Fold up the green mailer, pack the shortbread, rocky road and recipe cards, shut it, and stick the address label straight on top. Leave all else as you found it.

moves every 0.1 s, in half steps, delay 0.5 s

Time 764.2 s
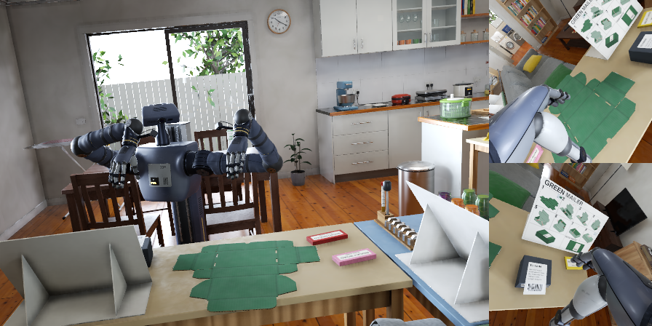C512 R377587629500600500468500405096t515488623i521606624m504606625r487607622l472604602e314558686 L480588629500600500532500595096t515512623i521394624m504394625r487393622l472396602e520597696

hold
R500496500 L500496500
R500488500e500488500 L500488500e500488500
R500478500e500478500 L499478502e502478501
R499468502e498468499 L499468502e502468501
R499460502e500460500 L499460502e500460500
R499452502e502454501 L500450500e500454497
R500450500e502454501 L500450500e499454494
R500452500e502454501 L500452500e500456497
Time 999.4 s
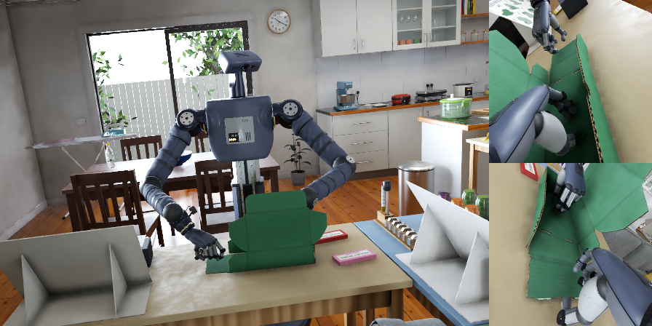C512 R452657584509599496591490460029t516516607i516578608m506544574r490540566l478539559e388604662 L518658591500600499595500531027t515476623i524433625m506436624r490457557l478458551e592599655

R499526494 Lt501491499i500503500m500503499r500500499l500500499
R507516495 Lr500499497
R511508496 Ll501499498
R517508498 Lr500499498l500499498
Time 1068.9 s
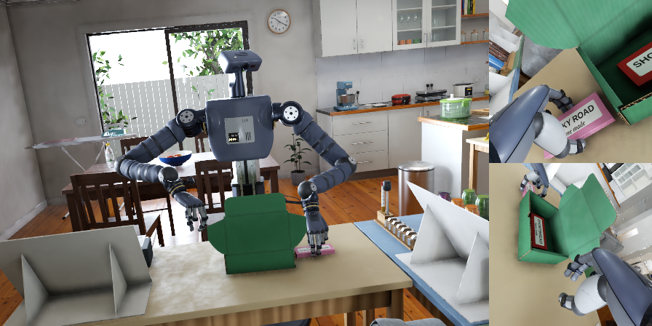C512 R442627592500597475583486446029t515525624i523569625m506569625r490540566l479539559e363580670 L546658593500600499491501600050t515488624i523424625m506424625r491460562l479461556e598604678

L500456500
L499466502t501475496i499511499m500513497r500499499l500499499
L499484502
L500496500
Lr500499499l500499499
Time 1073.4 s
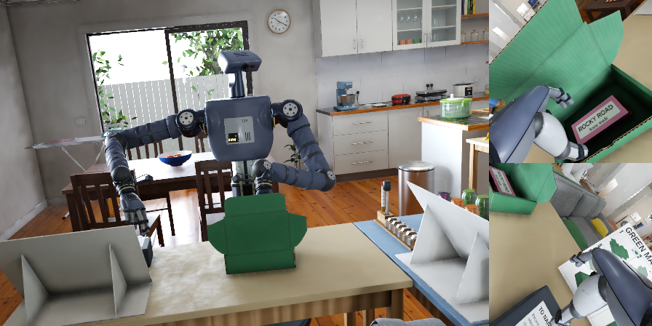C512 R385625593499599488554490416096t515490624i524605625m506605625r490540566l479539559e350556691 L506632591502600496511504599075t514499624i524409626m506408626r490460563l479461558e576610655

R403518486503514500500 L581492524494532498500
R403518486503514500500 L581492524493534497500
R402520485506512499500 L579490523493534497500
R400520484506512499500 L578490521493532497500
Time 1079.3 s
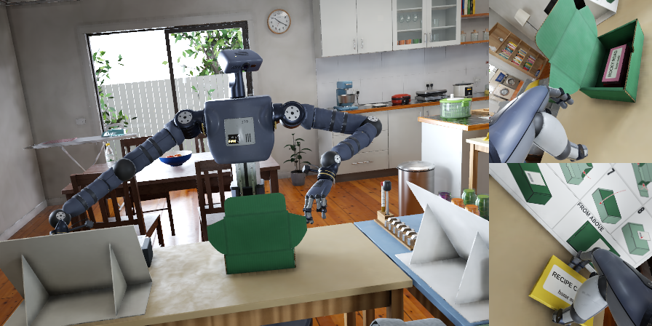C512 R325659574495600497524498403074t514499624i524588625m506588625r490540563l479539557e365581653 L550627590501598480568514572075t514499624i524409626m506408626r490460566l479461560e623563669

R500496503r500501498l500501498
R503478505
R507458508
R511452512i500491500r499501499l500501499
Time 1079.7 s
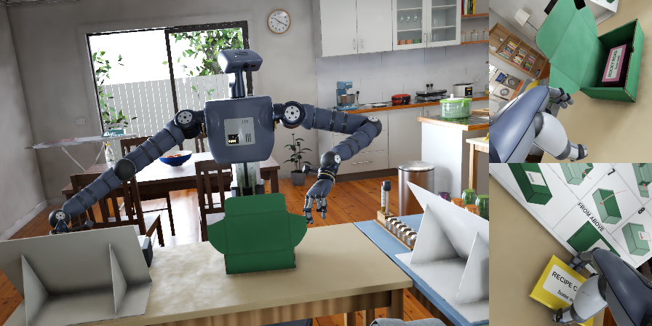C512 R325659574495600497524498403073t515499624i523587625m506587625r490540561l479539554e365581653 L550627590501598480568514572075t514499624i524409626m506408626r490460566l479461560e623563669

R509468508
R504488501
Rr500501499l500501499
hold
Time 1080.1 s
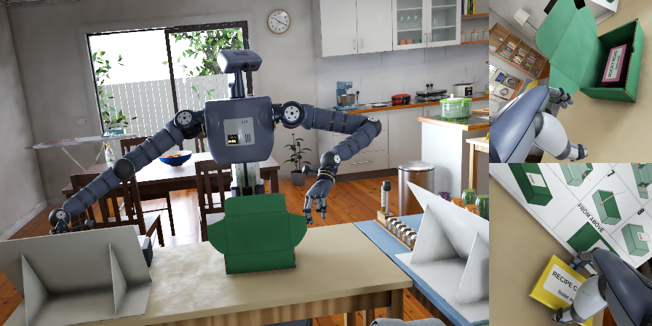C512 R326656574495600497525499403073t515500624i523587625m506588625r490541558l479540552e361579660 L549627590501598481568514572075t514499624i524409626m506408626r490460566l479461560e623563669

R504494501
R533470503500502500500e477466532
R565446506500504500500
R583438508500504500500
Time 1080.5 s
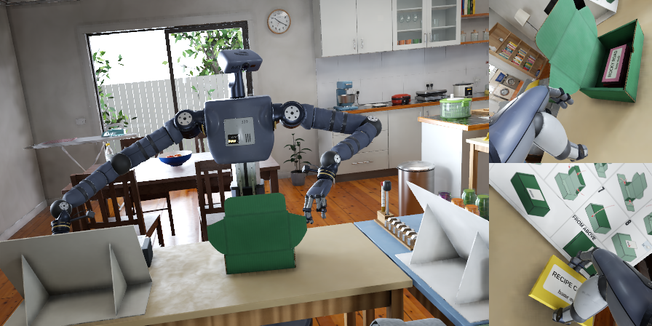C512 R327650575495600497525498403073t515500624i524587625m507588625r490541557l478541551e359577663 L550627590501598480568514572075t514499624i524409626m506408626r490460566l479461560e623563669

R589442507500504500500
R595458507501504498500
R599472505500504497500
R602484504500504497500
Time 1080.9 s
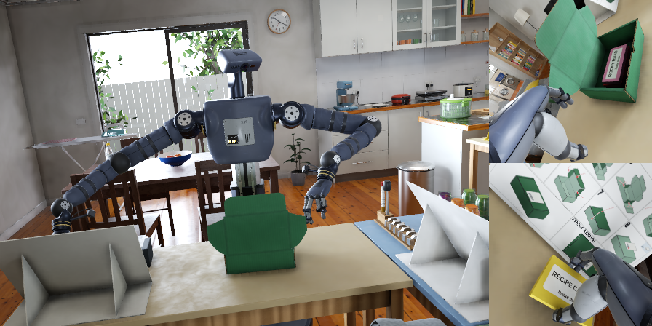C512 R330648575495600497524498403073t515500624i524587625m507588625r490542556l478542551e356574666 L550627590501598481568514572075t514499624i524409626m506408626r490460566l479461560e623563669

R603492506501506498500
R606498505500506500500
R606498505500506500500
R602498507501506498500
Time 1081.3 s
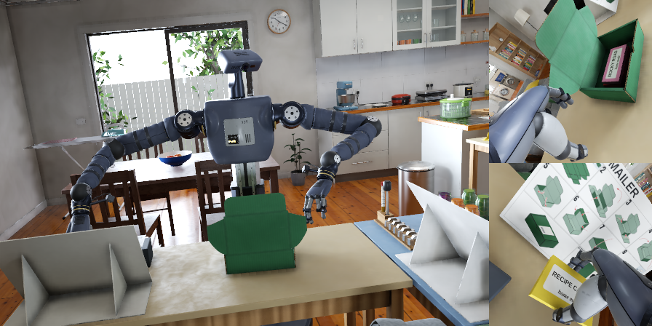C512 R352635577495600497520498402073t515500624i524587625m507588625r490542556l478542551e351560676 L550627590501598481568514572075t514499624i524409626m506408626r490460566l479461560e623563669

R602498510501506498500
R601498514500506500500
R600498519500506500500
R601498522500504500500
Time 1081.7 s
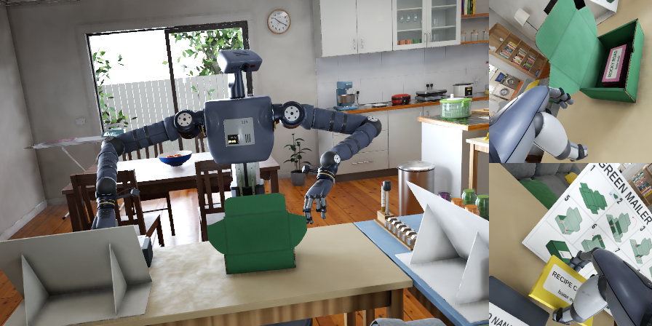C512 R372634578495600497517498401073t515500624i524587625m507588625r490542556l478542551e351560676 L550627590501598480568514572075t514499624i524409626m506408626r490460566l479461560e623563669

R602500523500504500500
R601500524500506500500
R601500524500506500500e538556462
R602500520500504500500
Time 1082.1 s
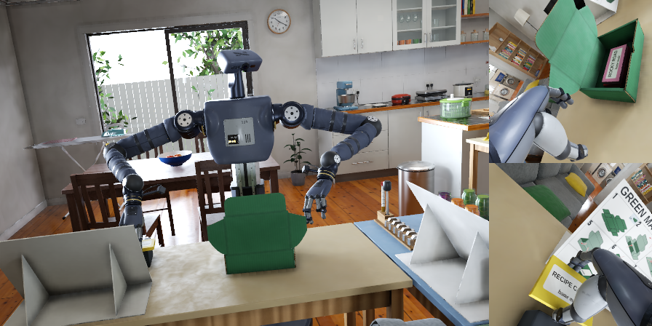C512 R397633581495600498512498401073t515500624i524587625m507588625r490542556l478542551e354570671 L550627590501598481568514572075t514499624i524409626m506408626r490460566l479461560e623563669

R601500517500504500500
R602500513
R603500506500502500500
R603502503500502500500e583550444
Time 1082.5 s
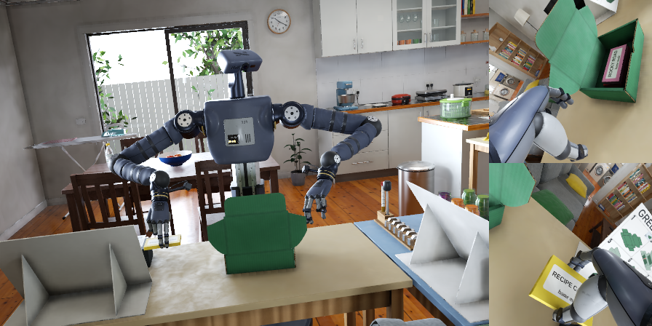C512 R417633585495600498508498400073t515500624i524587625m507588625r490542556l478542551e359579667 L550627590501598481568514572075t514499624i524409626m506408626r490460566l479461560e623563669

R603502503e588542448
R602500500500502500500e593538451
R604502499e597532455
R605502494e598524458
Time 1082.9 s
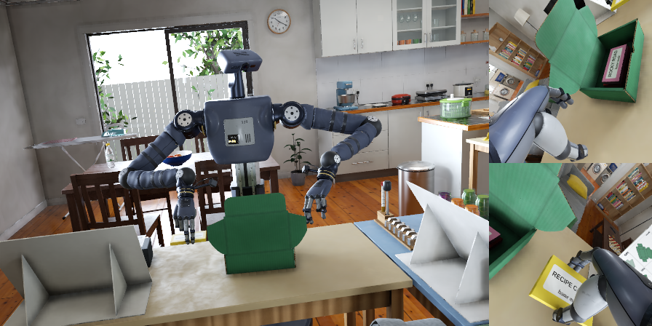C512 R443633589495600498505498400073t515500624i524587625m507588625r490542556l478542551e376597654 L550627590501598480568514572075t514499624i524409626m506408626r490460566l479461560e623563669

R604502491e598516461
R601504489500500500500e596510467
R597508488e592506474
R578528489e571506488
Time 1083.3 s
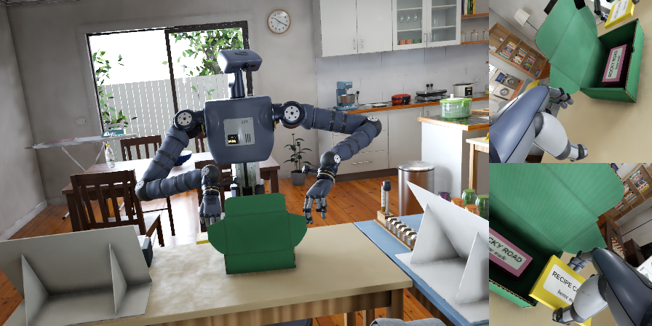C512 R465634589495600498503498400073t515500624i524587625m507588625r490542556l478542551e396605643 L550627590501598480568514572075t514499624i524409626m506408626r490460566l479461560e623563669

R556548491e548508500
R528556494e522510510
R505552497e503510512
R496544499
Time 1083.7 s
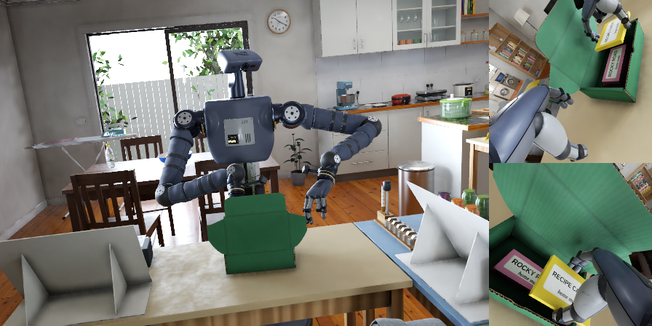C512 R486634587495600498503498400073t515500624i524587625m507588625r490542556l478542551e412607637 L550627590501598481568514572075t514499624i524409626m506408626r490460566l479461560e623563669

R497534500
R499518502
R499508502
hold
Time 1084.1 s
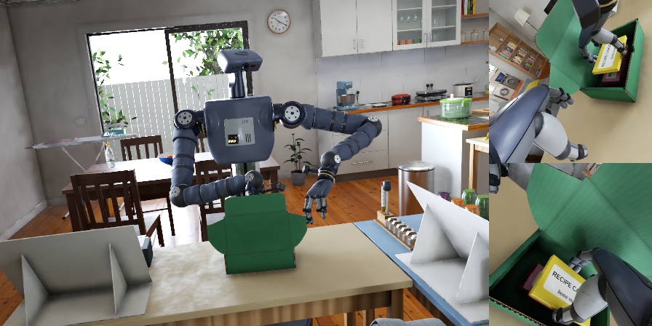C512 R499645585494600498503498400073t515500624i524587625m507588625r490542556l478542551e424609636 L550627590501598480568514572075t514499624i524409626m506408626r490460566l479461560e623563669

hold
Rt501514501i499493500m500494500r500501500
R498506499t500505500i500498500m500498500
Rt500499500i500501500m500501500r500499500
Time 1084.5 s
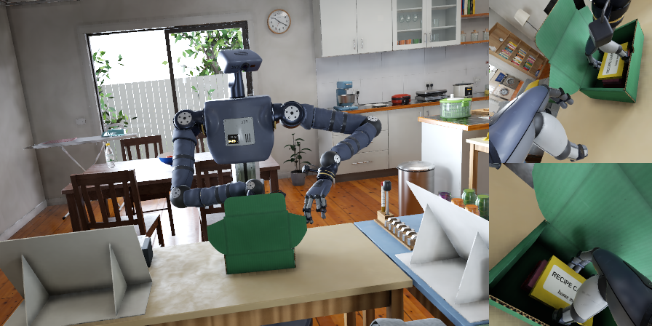C512 R499650585495600498503498400073t514500624i524587625m506588625r490542556l478542551e424610637 L550627590501598480568514572075t514499624i524409626m506408626r490460566l479461560e623563669

R498500499t500498500i500502500m500502500r500499500
R497480500t500497500i500504500m500504500
R495456503t500497500i500505500m500504500
R484432513498498499500t501497500i500508500m500508500r500500503l500498504
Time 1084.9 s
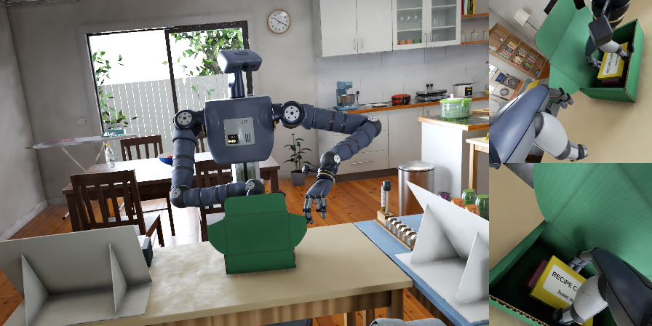C512 R499650585495600498503498400073t514499624i523587625m506588625r490543556l478542551e424610637 L550627590501598480568514572075t514499624i524409626m506408626r490460566l479461560e623563669

R470420522498494499500t501500500m500506500r500499503l500499503e464484487
R448434523494482498500t501502500r500499507l501498506
R429454518489472494500l501499502
R421466516488468493500l500500502
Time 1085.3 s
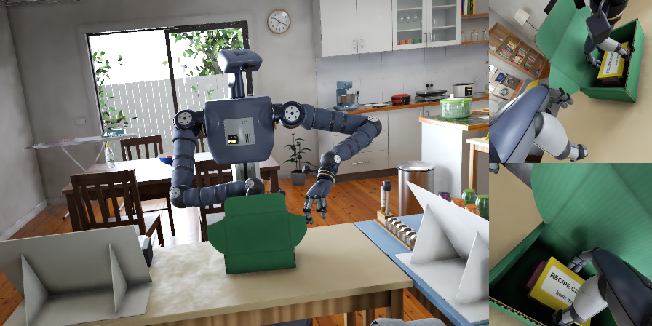C512 R498647585495600498503498400080t514496624i524591625m507591625r490542556l478542551e424610637 L550627590501598481568514572075t514499624i524409626m506408626r490460566l479461560e623563669

R419470517488468493500r500500502l500500502
R422470517486468492500r500500502
R422470517486468492500r500500502e375442551
R422470517489468491500l500500502
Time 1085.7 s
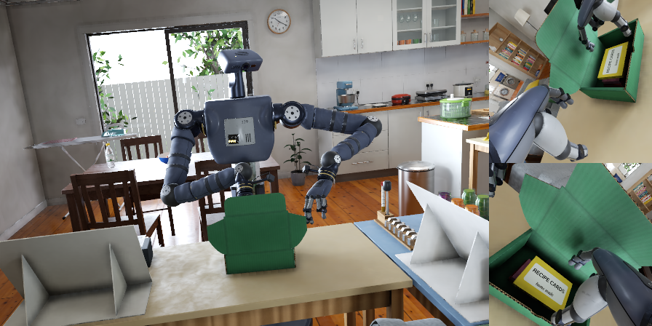C512 R490632589497600493513494401087t515496624i524598625m507597625r490541562l478540555e415607636 L550627590501598480568514572075t514499624i524409626m506408626r490460566l479461560e623563669

R421472516489468491500
R421472516488466493500
R428472514488470493500l501500501
R455480508492482494500
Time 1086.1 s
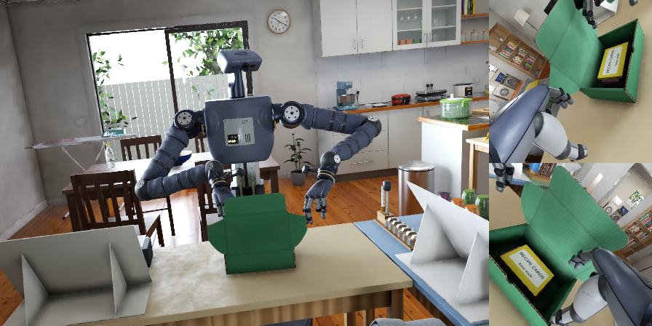C512 R473625592506598483536482408086t515496624i524598625m507597625r490541565l478539558e389601644 L550627590501598480568514572075t514499624i524409626m506408626r490460566l479461560e623563669

hold
hold
hold
hold
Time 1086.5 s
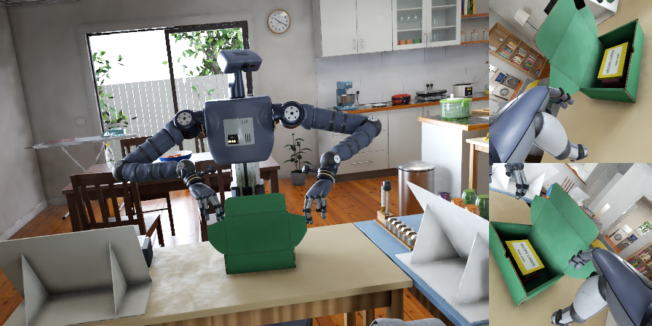C512 R454618596517596476558470424086t515496624i524598625m507597625r490541566l478539560e360578662 L550627590501598480568514572075t514499624i524409626m506408626r490460566l479461560e623563669

hold
Rm500499500
Rt500498500i498502500m499486498
Rt500495500i495505499m498460483
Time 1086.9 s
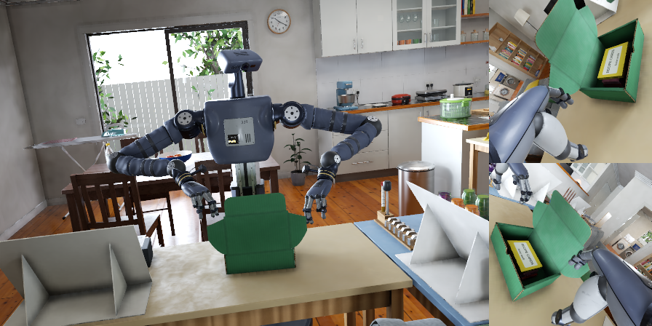C512 R453617596519595476559469426086t515496624i524598625m507597625r490541566l479539560e358575664 L550627590501598481568514572075t514499624i524409626m506408626r490460566l479461560e623563669

Rt500493499i493507498m499453464
Rt500494499i494506499m501465454
hold
hold
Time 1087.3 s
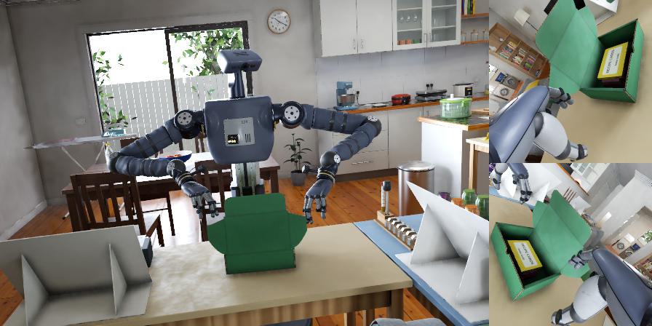C512 R453617596519595476559469426085t515496624i523598625m506593625r490541566l479539560e358575664 L550627590501598480568514572075t514499624i524409626m506408626r490460566l479461560e623563669

Rm500499496
hold
Rm500500499
hold
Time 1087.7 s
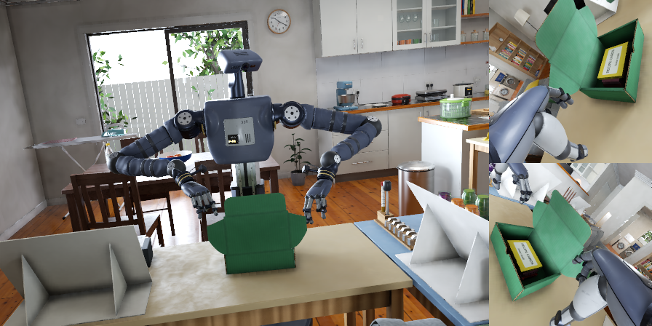C512 R453617596519595476559469426072t515488623i516605624m506545583r490541566l479539560e358575664 L550627590501598480568514572075t514499624i524409626m506408626r490460566l479461560e623563669

Lt501501500i499497500m500507498
Lt500506500i496492500m499527489
Lt501511500i494488499m499540471
Lt500512499i493490498m500537460
Li495494498m501520462
Li498498499m501507482
Li499499500m501502493
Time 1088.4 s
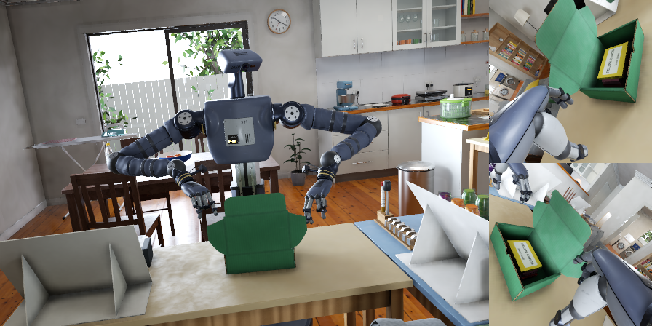C512 R453617596519595476559469426072t515488623i516606623m506544574r490541566l479539560e358575664 L550627590501598480568514572075t515499624i523408626m506410625r490460566l479461560e623563669

Lm500501496
hold
R498500499t500503501i499492502 L499500502500502500500t500492502i500503501
R502494491498498499500t500511501i499482502 L488504506502512504500t500484501i500510501
